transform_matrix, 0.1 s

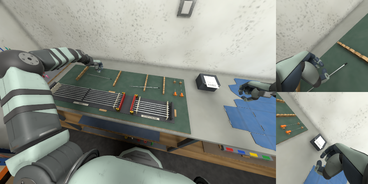R 470 -403 205, 1 0 -100, 100 -1 1, 3, tips 15 28 91, 15 50 91, 5 36 62, -8 34 55. L 626 414 93, -3 -14 -99, -100 -3 3, 2, tips 14 -29 91, 15 -50 92, 6 -37 62, -8 -34 55. Base. Head 12 52. Camera 127 16 557, 60 13 -79, 21 -98 0
right matrix: 0.008 1.000 0.005 0.470 1.000 -0.008 0.005 -0.403 0.005 0.005 -1.000 0.205; gripper: 0.003; thumb: 0.015 0.028 0.091; index: 0.015 0.050 0.091; middle: 0.005 0.036 0.062; ring: -0.008 0.034 0.055
left matrix: 0.031 -0.999 -0.026 0.626 -0.989 -0.027 -0.145 0.414 0.144 0.031 -0.989 0.093; gripper: 0.002; thumb: 0.014 -0.029 0.091; index: 0.015 -0.050 0.092; middle: 0.006 -0.037 0.062; ring: -0.008 -0.034 0.055
base: 0.000 0.000 0.000
head: 0.210 0.905

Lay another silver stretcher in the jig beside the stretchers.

right matrix: 0.009 1.000 0.004 0.470 1.000 -0.009 0.005 -0.403 0.005 0.004 -1.000 0.205; gripper: 0.002
left matrix: 0.029 -1.000 -0.011 0.640 -0.990 -0.027 -0.141 0.446 0.141 0.015 -0.990 0.083; thumb: 0.015 -0.028 0.091
